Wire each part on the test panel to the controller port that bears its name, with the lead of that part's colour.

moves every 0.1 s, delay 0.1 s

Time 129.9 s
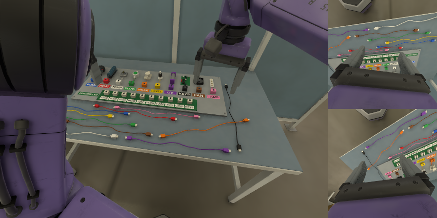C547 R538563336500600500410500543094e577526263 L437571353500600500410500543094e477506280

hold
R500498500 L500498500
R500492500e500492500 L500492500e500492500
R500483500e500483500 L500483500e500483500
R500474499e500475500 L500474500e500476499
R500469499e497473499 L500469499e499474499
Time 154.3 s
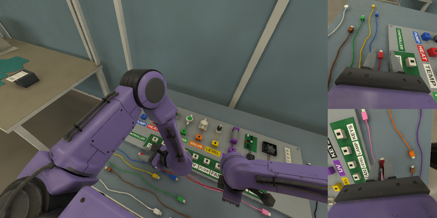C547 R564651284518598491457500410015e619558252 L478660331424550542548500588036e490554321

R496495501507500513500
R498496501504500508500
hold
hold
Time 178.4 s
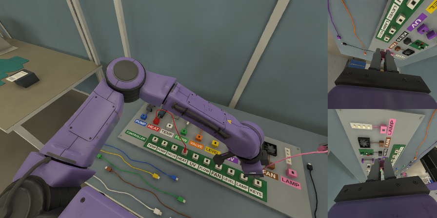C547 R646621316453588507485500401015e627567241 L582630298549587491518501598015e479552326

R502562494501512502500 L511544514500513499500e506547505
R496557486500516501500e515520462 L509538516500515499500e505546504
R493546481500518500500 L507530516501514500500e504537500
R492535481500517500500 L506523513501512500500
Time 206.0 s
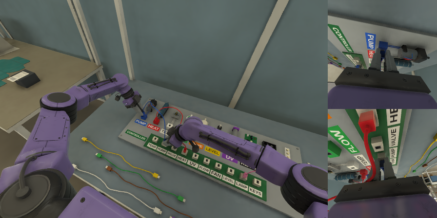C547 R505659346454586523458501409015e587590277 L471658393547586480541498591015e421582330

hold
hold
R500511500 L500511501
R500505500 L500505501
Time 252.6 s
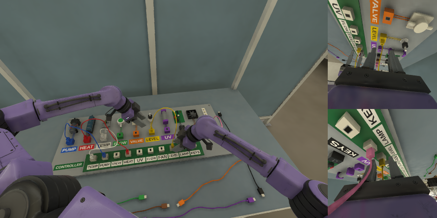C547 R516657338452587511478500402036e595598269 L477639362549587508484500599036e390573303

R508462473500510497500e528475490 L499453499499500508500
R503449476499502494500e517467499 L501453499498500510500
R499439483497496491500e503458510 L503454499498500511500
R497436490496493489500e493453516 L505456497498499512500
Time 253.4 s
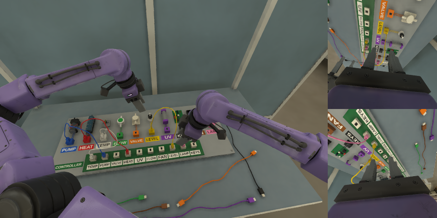C547 R519619327470595509477501403036e602572270 L480607356526597505481500598036e395564308

R550461505498484486500e504474495 L522491459498495509500e514485512
R561474506499483488500e512484489 L523496458498495507500e515486512
R567487507499483490500e518494486 L523500458498495506500
R569494507500484491500e521499483 L522501458498495505500
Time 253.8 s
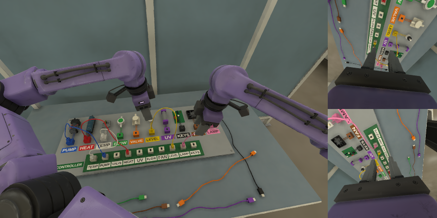C547 R537606329485599503497502400036e602562269 L488605342515599504475500597036e400559313

R570500507500485492500e522505482 L521503458497495505500
R569504506501486493500e521508483 L521504458498494505500
R569507507501486494500e520510483 L521505458498494505500
R569509507501486494500e518513484 L521507457498495504500
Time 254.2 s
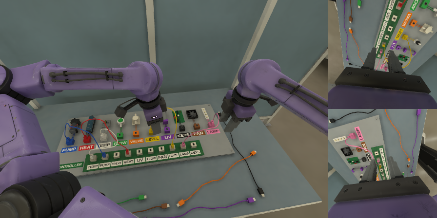C547 R561606332494600502515503401036e610563263 L496606327508600502468501595036e407552317

R568511506501486493500e516513485 L521508457498495504500
R568512506501487492500e514515486 L521508458498495504500
R567514506502487491500e513516486 L520508458498495504500
R567517506503487489500e512516486 L520509458497495504500
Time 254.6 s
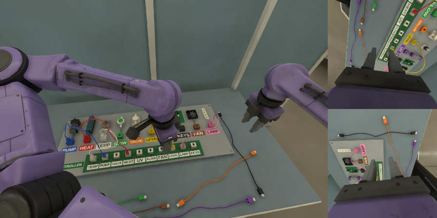C547 R586610335502600503532502405036e616568257 L504609312502600501462500592036e418545321

R565522505504487486500 L521510458497495505500
R559525504506488483500 L521510459497494505500
R545528503508491481500e511520483 L521511459497494506500
R530531501510494480500e510522483 L520514459497495506500
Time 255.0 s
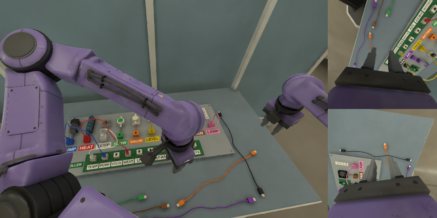C547 R609618337518598510547500412036e620573252 L511612296496600497455500590036e435536324

R514533500511497479500e507520486 L519518461496496507500
R503534499511499479500e504518490 L518523465495496509500
R497535498512500479500e501518494 L513531476494497511500
R496537498512500479500e499520496 L507538487493498513500e543524507
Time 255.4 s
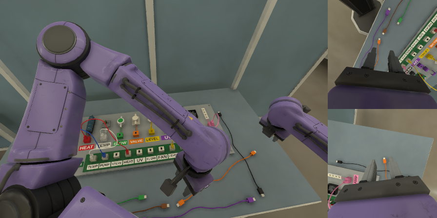C547 R614630337541588523550499413036e623580247 L518620283485599492451499587036e455533324

R497539498512500480500e496520500 L502543496492500513500
R496541499512500480500e493524502 L500544500492500513500
R496544499512500480500 L500544501493500511500
R496545498511499480500 L500541501494500510500
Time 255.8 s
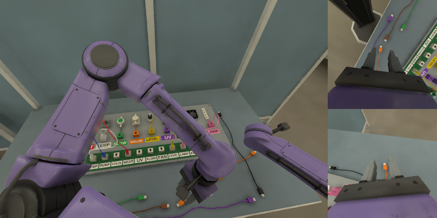C547 R613644336562570535549500413036e622588246 L519635281469593483450499587036e470543326

R498540498510500482500 L500535500495500508500
R498533499508500486500e486522507 L500528500496500506500
R498520500505500491500 L500517500
R499509499
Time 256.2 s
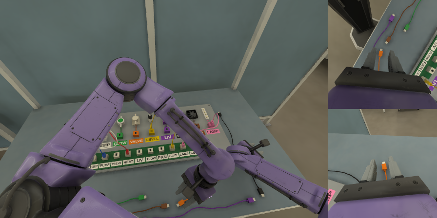C547 R612658336574552542550500413036e617597249 L519647281460589477450500587036e478553327

hold
hold
hold
hold
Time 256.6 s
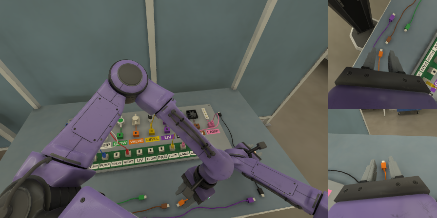C547 R612660336576550543550500413036e616599250 L519648281460588477450500587036e479554327

R503507502500498501490
R505514503500497501500
R506518503500497501500
R504516502500497500500
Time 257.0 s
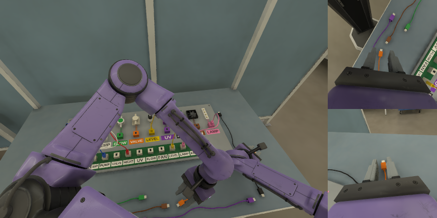C547 R613663336574550545551500414026e616598250 L519648281460589477450500587036e479554327

R502512501
R500508500
hold
hold
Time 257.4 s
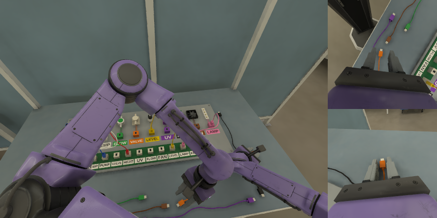C547 R614667337573550546553500415026e615599250 L519648281460589477450500587036e479554327

hold
R500501500500500501474
hold
hold
R500501500500500500500
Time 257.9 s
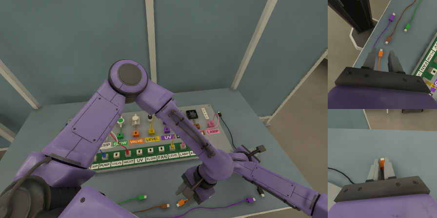C547 R614667337573550546553500415015e615599250 L519648281460589477450500587036e479554327

R499497499498500502500
R496491498495500507500e507494494
R494483497493500513500e512488491 L500502500499500503500
R492478495490500517500e514484490 L501505500496501507500
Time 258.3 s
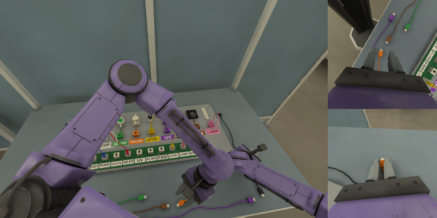C547 R613665336570556544553500415015e616598249 L519648281460588477450500587036e479554327

R492478495489500519500 L502510501493501512500
R492480496488500519500 L503513502491500516500
R493484497488500520500 L503515503491500518500e525529491
R494486497488500520500 L504515502490500518500e525532489
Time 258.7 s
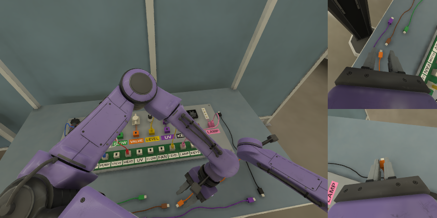C547 R610657335555575535553500415015e621592246 L520651282447579469450500587036e484559326

R495487496488500520500 L503515501490500518500e524533487
R495489496488500519500 L503515501490500517500
R495489497488500519500e501493501 L503513501492500516500
R495491497488500519500e499497503 L503512501493501513500
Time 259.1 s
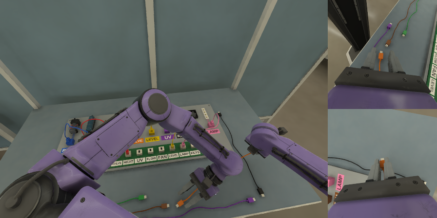C547 R609653333535591522553500415015e623588246 L521657282431560460450500587036e494571321

R495491497488500520500e498498505 L502508501495501509500
R495492497488500519500e497496506
R495492497489500518500e496497508
R495493498491500515500e495499509
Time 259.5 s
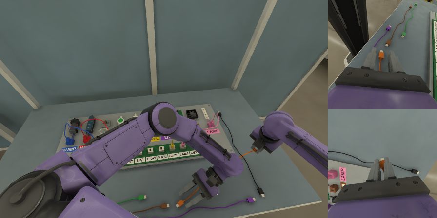C547 R607650332512599508553500415015e622586247 L522660283425550457451500587036e499579316

R497494499494500511500 L500500500500500500500
R498497499 L500500500
R499499499499500502500
hold
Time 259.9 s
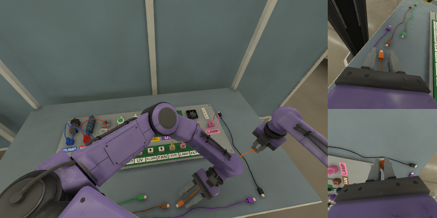C547 R606648332500600501553501415015e621586249 L522660283425550457451500587036e499579316

hold
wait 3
L496507498500498500490
L492514496500496500500
L491518496
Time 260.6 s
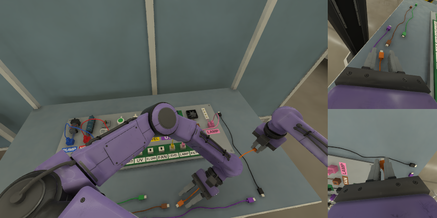C547 R606648332500600500553501415015e621586249 L521661282425550456450500586026e499579316

L494516497500497500500
L497512498
L499508499
hold
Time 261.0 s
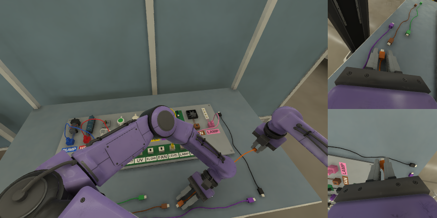C547 R606648332500600500553501415015e621586249 L519666281427550454447500585026e498583317

hold
L500501500500500500474
hold
hold
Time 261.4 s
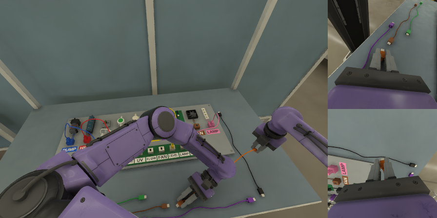C547 R606648332500600500553501415015e621586249 L519667281426550454447500585015e498583317

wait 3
R500489500 L503493501503500495500
R500477500 L505484503506500490500
R500465500 L508475505509500485500e482462518
R499460499499502501500e502487500 L509471505511500482500e479459518
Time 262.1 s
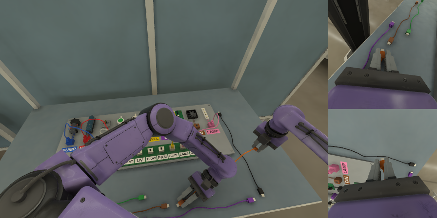C547 R606645332500600501553501415015e621584249 L520665282429555456447500585015e496579318

R500459499499506503500e503484499 L510468506511500481500e477457516
R502462498500510505500 L510468507511501481500e477459512
R503469497500512506500 L511469508509503481500
R503476496500513507500 L513470509507505481500
